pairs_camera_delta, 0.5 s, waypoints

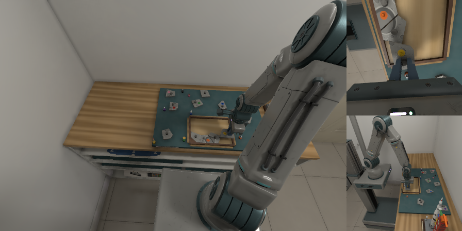R 287 82 770, -1 57 82, 11 -81 57, 13. Base. Camera 756, 0 -58 -82

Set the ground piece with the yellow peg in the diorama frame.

position x=-1 y=+25 z=+1 rotation rx=-0.3 ry=+0.0 rz=+0.1 grip=-12
